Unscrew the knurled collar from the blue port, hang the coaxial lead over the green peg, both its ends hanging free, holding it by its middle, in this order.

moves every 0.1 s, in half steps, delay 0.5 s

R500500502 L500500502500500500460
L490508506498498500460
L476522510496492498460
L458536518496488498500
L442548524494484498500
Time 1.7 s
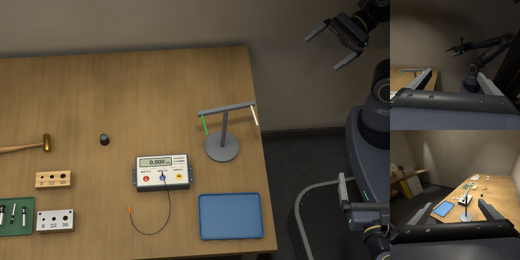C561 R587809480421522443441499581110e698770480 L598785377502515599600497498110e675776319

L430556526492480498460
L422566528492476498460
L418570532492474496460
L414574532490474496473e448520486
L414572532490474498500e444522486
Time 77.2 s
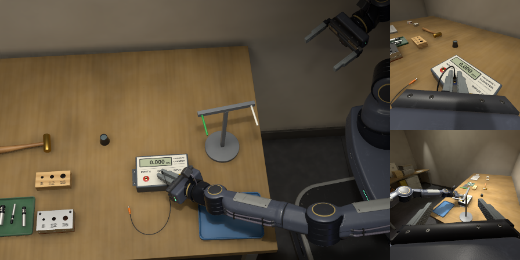C561 R587809480421522443441499581110e699770480 L472891425424542550558509581008e583837367

L504492500514448502500
L506492502510466502500
hold
hold
L506492504502500502510
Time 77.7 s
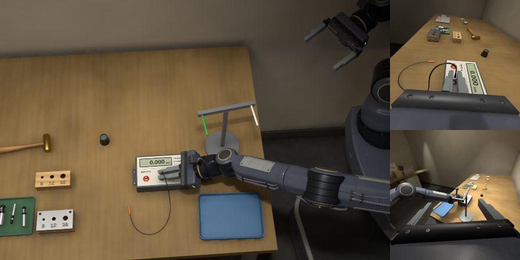C561 R586809480421522443441499581110e699770480 L472890423409542495492494600008e584828390

L506492504502500502509
hold
L504492506
hold
L500500498498512498500
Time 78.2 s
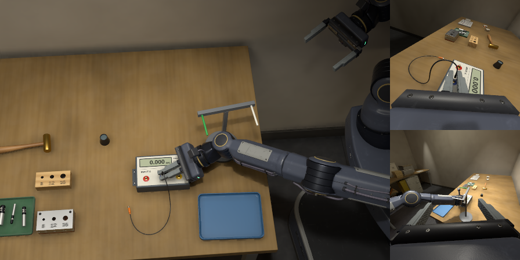C561 R586809480421522443441499581110e699770480 L472890423413542475467489594008e585836400

L500500500494532498500
L500500502490552498500
L500500504488566498500
L502502504486574500500
L504502506484578502500
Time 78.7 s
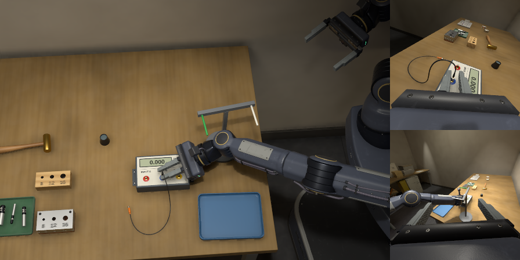C561 R587809481421522443441499581110e699770480 L472889424413542475467488594017e585836400

L506502506484578504500
L506498504486578506500
L506498500488570508500
L504498500492556510483
L504498498496536508500
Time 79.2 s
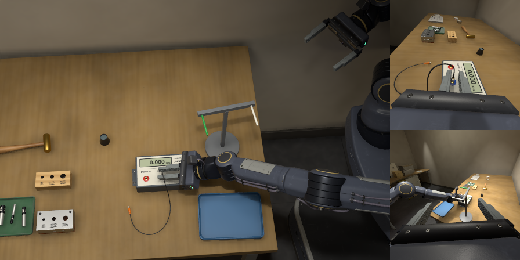C561 R586809480421522443441499581110e699770480 L472890425411542514515498599017e583825383

hold
hold
L502498500500500500500
hold
hold
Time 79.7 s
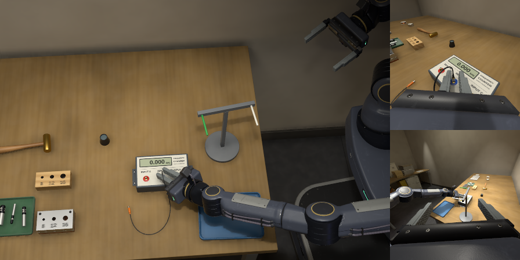C561 R586809480421522443441499581110e699770480 L473890426433543560570511570017e583841368

L502500502502488498500
L500500500504470496500
L500498500508452494500
L500500500512438492500
L500500500516430492500e496432568
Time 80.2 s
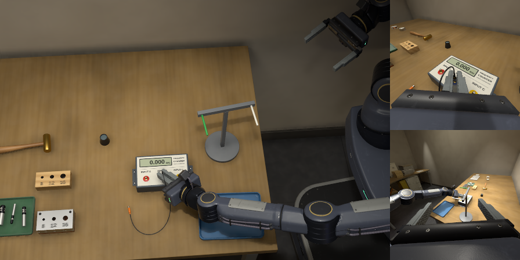C561 R586809480421522443441499581110e699770480 L473890426436542565575513565008e583843369

L500500500518424494500
L500498498518422498500e506480604
L502496498518426500500
L504496500518434500500
L504494500514444502500
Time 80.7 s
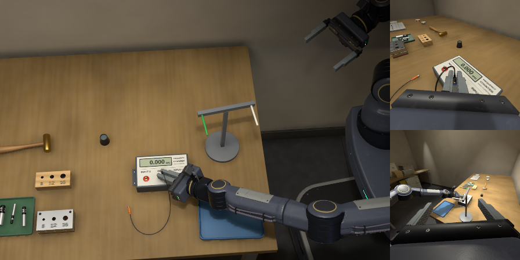C561 R586809480421522443441499581110e699770480 L472890425420542543550507587008e583833368

L504494502510462502500
hold
L504494504504496502500
hold
hold
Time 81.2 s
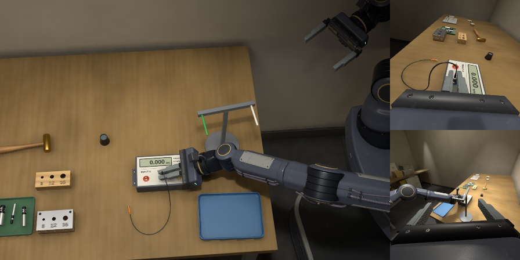C561 R586809480421522443441499581110e699770480 L472890423410542488483492598008e584830393

L504494504502500502510
L504494504502500502509
hold
hold
L500498498498510500500
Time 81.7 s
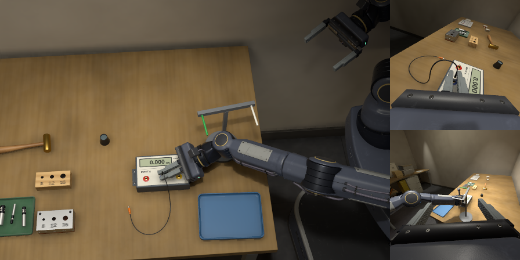C561 R586809480421522443441499581110e699770480 L472890423413542474467489594008e585836400

L500500500494528498500
L500500502492548498500
L500500502488562498500
L500500504484574498500
L504502506484580500500
L506502506484582504500
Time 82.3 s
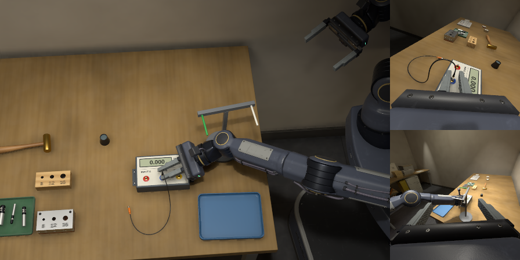C561 R586809481421522443441499581110e699770480 L472890424412542477469489595017e585835399

L506500504486578506500
L504496502488568508500
L504496500492558510500
L506498500496540508483
hold
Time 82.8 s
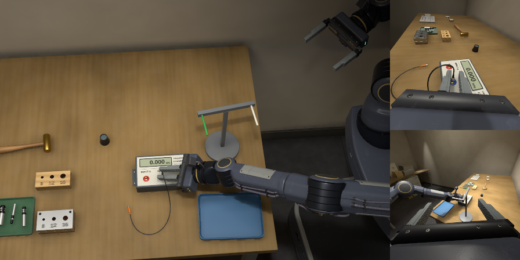C561 R586809480421522443441499581110e699770480 L472890425413543524527501596017e583826379

hold
hold
L504498502
hold
L502498502502492498500
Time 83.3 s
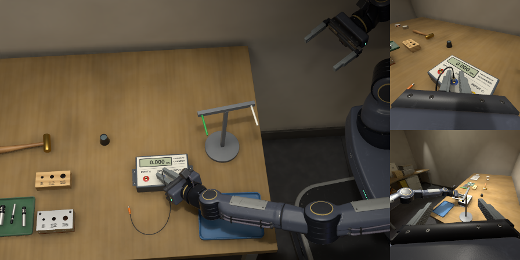C561 R586809480421522443441499581110e699770480 L473891426436543563574513566017e583842369

L502498502504474496500
L500498500508454494500
L500498500512438492500
L500500500514428492500
L500500500516424496500e502444600
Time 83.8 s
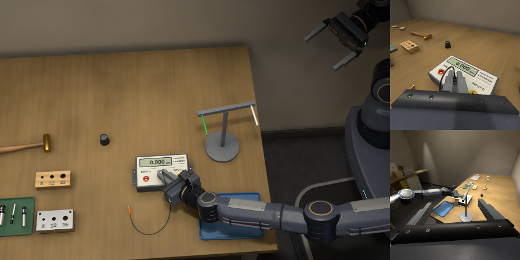C561 R586809480421522443441499581110e699770480 L473890426436542564575513565008e583843369

L502498498518424498500
L502496498520426500500
L504496500518430500500
L504494500516442502500
L504494502512460502500
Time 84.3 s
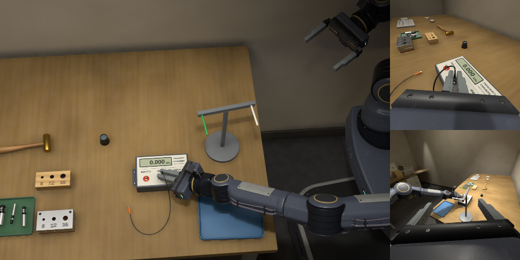C561 R586809480421522443441499581110e699770480 L472890425416543533539504592008e583829373

L504494502506482502500
L504494504
hold
hold
L504494504502500502510
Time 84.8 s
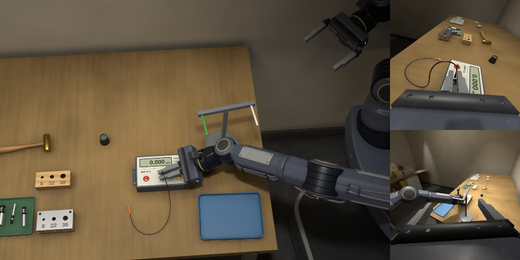C561 R586809480421522443441499581110e699770480 L472890423411542481475491596008e585832397

L504494504502500502509
hold
hold
L500498498500508500500
L500500500496526498500
L500498502492544498500
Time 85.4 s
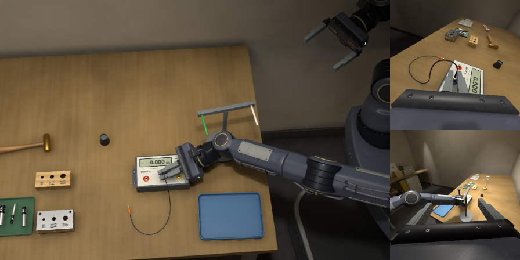C561 R586809480421522443441499581110e699770480 L472890423413542475467489594008e585836400

L500500502488562498500
L502500504486572498500
L504504506484576500500e494506396
L506502506484578504500
L504498504486578508500
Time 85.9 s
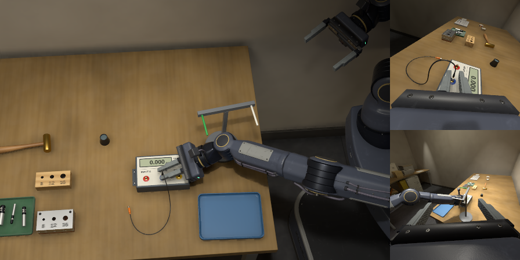C561 R586809480421522443441499581110e699770480 L472890424411542482475490596017e585832397

L504496502488572508500
L504496500492560508500
L506498500494542508483
L504500498498522506500
hold
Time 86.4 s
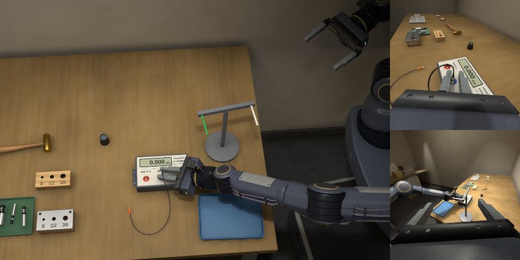C561 R586809480421522443441499581110e699770480 L472891425416543533538503592017e583829373

hold
hold
hold
L502498502500492498500
L502498502504476496500
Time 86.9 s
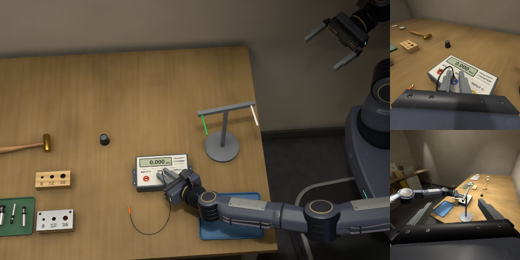C561 R586809480421522443441499581110e699770480 L473891426436543564575513565012e583842370

L500498502508458496500
L500498500510442494500
L500498500514430492500
L500498500518422494500
L500496498518420496500e504472602
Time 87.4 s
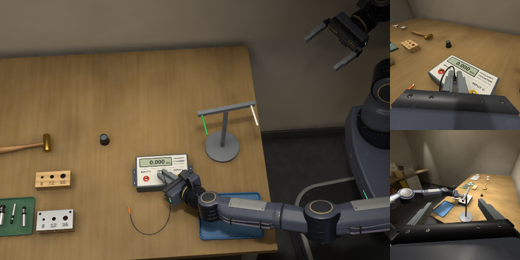C561 R586809480421522443441499581110e699770480 L473891425434543562572512568008e583842369

L502494498518422498500
L502494498518430502500
L504492500516442504500
L504492502512458504500
L504492502508480502500
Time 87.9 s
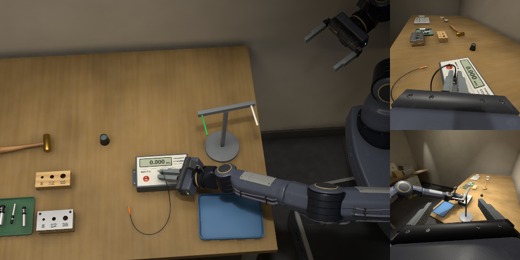C561 R586809480421522443441499581110e699770480 L472890424411542518520500598008e583827376

hold
hold
L504492504502500502510
L504492504502498502509
hold
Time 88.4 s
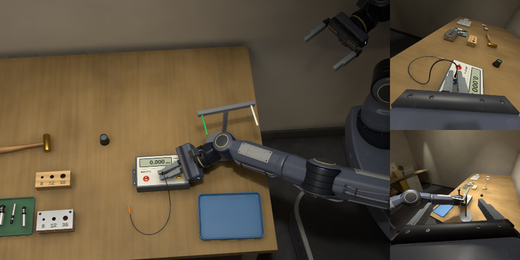C561 R586809480421522443441499581110e699770480 L472890423413542475468490594008e585836398

hold
hold
hold
L500500498500508500500
L500500500496524498500
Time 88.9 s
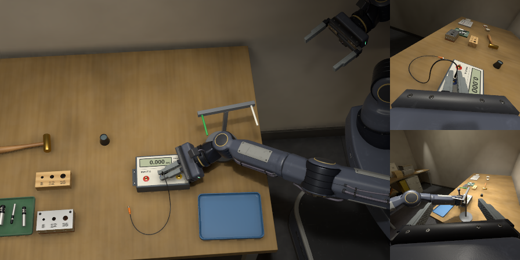C561 R586809480421522443441499581110e699770480 L472890423413542474467489594008e585836399

L500498500490542498500
L500498502488560498500
L502500504486572498500
L504502506484578502500
L506502506484584504500
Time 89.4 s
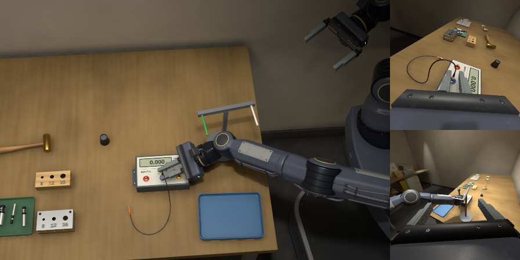C561 R586809480421522443441499581110e699770480 L472890424412542479471489595017e585835398

L506502504484580506500
L506498502486572508500
L504498500492560508500
L504498498496542508483
L504498498498522504500
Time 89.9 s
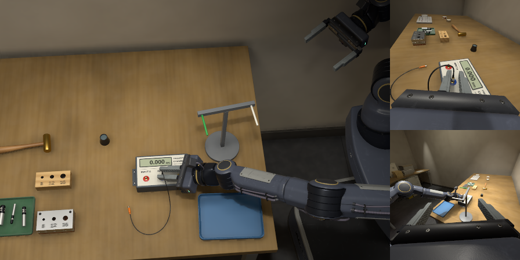C561 R586809480421522443441499581110e699770480 L472890425414543527530502595017e583827379

hold
hold
L504498502
hold
L502498502502492500500
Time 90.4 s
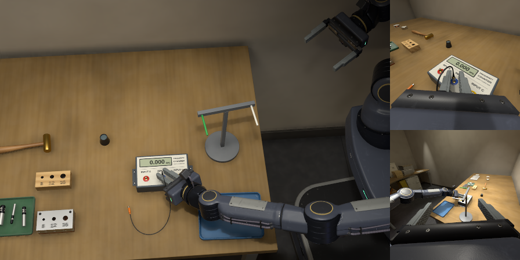C561 R586809480421522443441499581110e699770480 L473891426436543564574513566017e583841369

L502498502504476498500
L500498502508458494500
L500498502510442492500
L500498500514428492500
L500498500518424494500e498446588
L500496498520420498500
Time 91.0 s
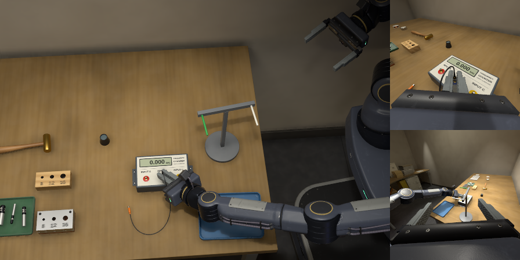C561 R587809480421522443441499581110e699770480 L473890425434542562572512568008e583842369

L502496498518422500500
L502494500518430500500
L504494500514440502500
L506496500510456502500
hold
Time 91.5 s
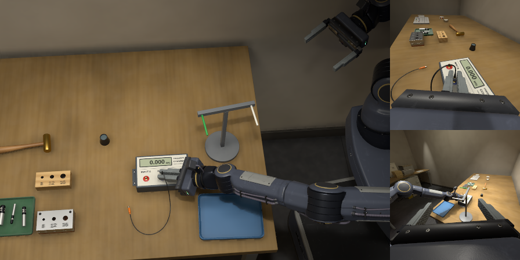C561 R586809480421522443441499581110e699770480 L472890424411542518520500598008e583827377

L504498496502492500500
hold
hold
L512486498
L524476494
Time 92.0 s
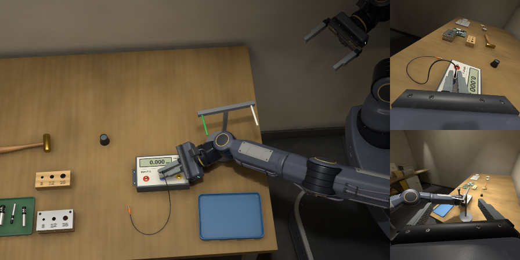C561 R586809481421522443441499581110e699770480 L472890424413542476468488594008e585835398

L538480476500504496500
L552494456498506488500
L564504436498508482500
L572510428498510478500
L574518424498510476500
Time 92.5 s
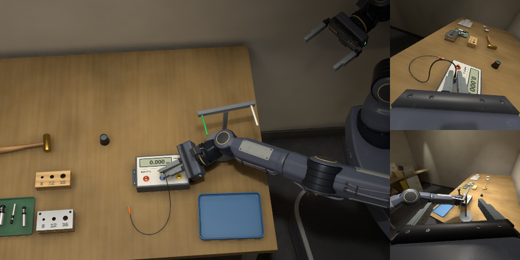C561 R586809480421522443441499581110e699770480 L474888424413542475467488594008e585834399

L574526422498510476500
L572536426498512478500
L568544428498512480500
L560546440498510482500
L550542450500508484500
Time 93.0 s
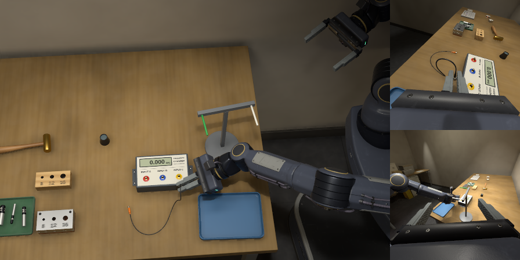C561 R586809480421522443441499581110e699770480 L489888410418553480473493596008e585814381

L538532462500506488500
L528524472500506492500
L516512486
hold
hold
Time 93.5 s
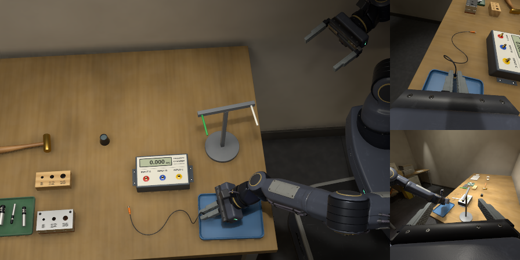C561 R586809480421522443441499581110e699770480 L506899392427567487482499598008e590805362

hold
hold
L502498500500500500518
hold
hold
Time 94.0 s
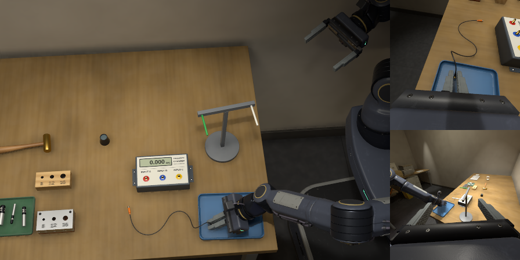C561 R586809480421522443441499581110e699770480 L511903387430570489485500599008e591805356

hold
hold
hold
L502486500
L502460500
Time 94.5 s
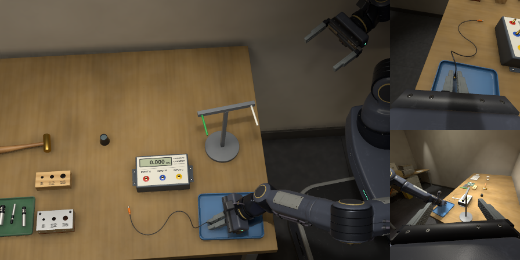C561 R586809480421522443441499581110e699770480 L511903387430570489485500599008e591805357

L502438500e522450510
L502430500e526446510
L502442500e520460504
L502468500
hold
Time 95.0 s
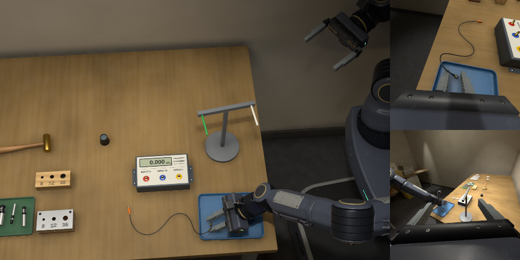C561 R586809480421522443441499581110e699770480 L511901387430570489485500599026e592804357

L502500500
hold
L492502502500500500514
L474506506500500498500
L454512512
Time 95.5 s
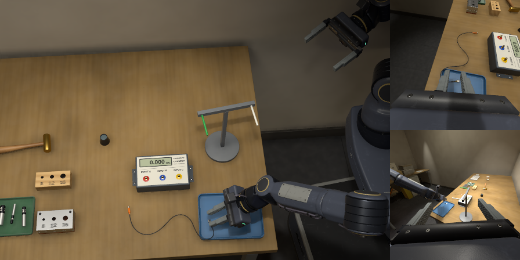C561 R586809480421522443441499581110e699770480 L511888387430570489485500599026e597794358

L436518516500500496500
L422524518500502496500
L412524520500502496500
L412528520500502496500
L428532516
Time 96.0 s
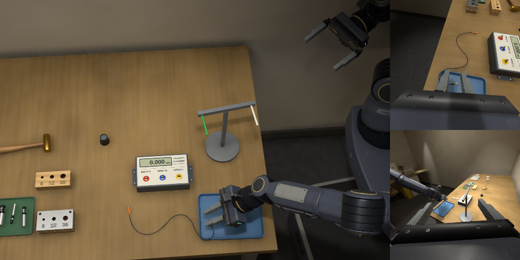C561 R586809480421522443441499581110e699770480 L507890388430571489485500599026e595795359

L450536510500500500500
L476536504500500500500
L494530500
L502518498
L502508498
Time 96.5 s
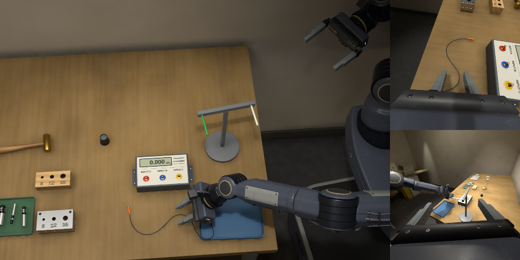C561 R586809480421522443441499581110e699770480 L485897393434574490486501599040e586813367

hold
hold
hold
L502502500500500500460
hold
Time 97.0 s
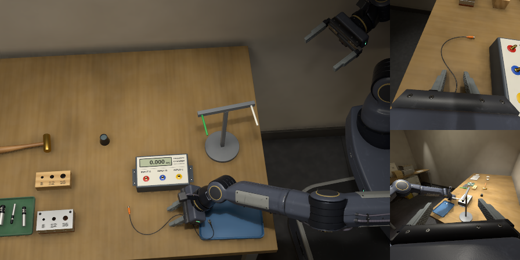C561 R586809480421522443441499581110e699770480 L480905394434574490486501599040e583826371

hold
hold
hold
hold
L502494492
L502474494
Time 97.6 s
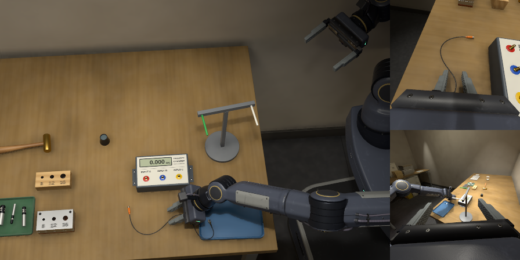C561 R586809480421522443441499581110e699770480 L480905395433574491487500599025e583826371

L504450500
L506434504
L508422506
L508412506500498500500
L508400508500496500500
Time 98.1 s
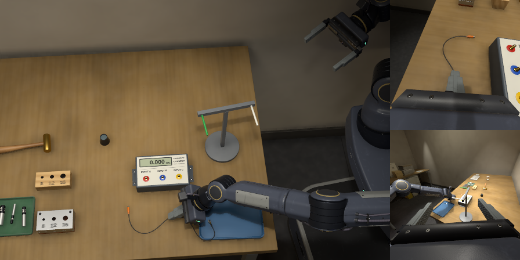C561 R586809480421522443441499581110e699770480 L480904394434574490486501599000e583826371

L510392510500496500500
L512392510500496500500
L510388508500496500500
L512392510500496498500
L514392516502496500500
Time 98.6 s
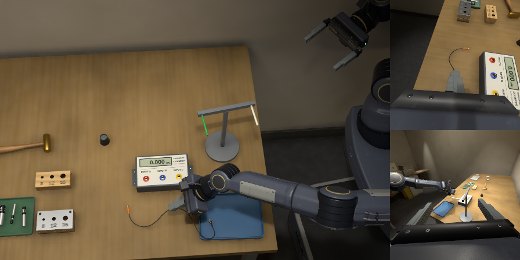C561 R586809480421522443441499581110e699770480 L481884395434574490485501599000e586815368

L520392520500496500500
L526398528500496500500
L538406540500494500500
L550428554
L558456564500496500500
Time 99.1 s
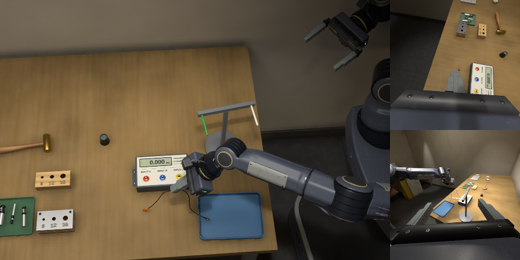C561 R586809480421522443441499581110e699770480 L484855398434574487482501598000e591801369

L558486566
L556504562500498500500
L548512552500498500500
L542510546500498500500
L534508536500498500500
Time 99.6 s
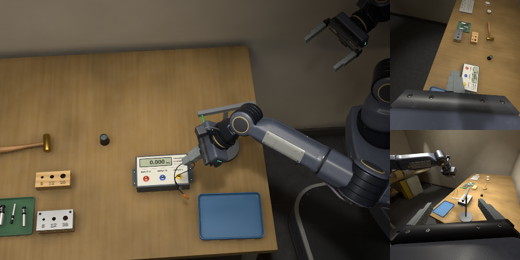C561 R586809480421522443441499581110e699770480 L494832409435574485478500598000e597789374

L524504524
L514502510
hold
L502498498
hold
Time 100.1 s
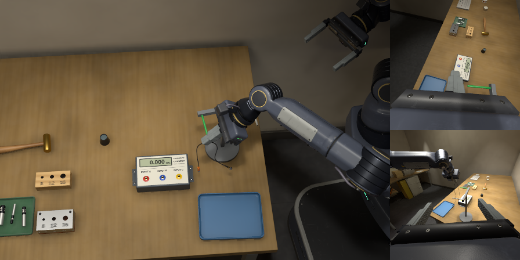C561 R586809480421522443441499581110e699770480 L506833424435574484476500597000e601783379

hold
hold
hold
hold
hold
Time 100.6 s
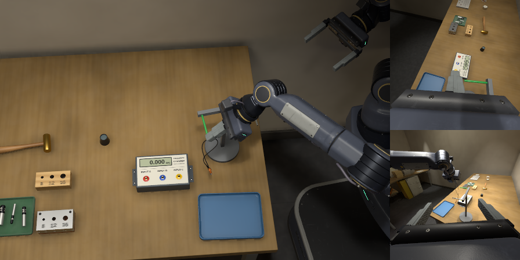C561 R586809480421522443441499581110e699770480 L508834426435574483476500597000e602783381

hold
hold
hold
hold
hold
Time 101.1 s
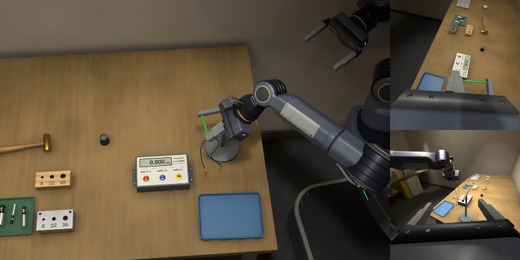C561 R586809480421522443441499581110e699770480 L508834426435574483476500597000e601783381

hold
hold
hold
hold
hold
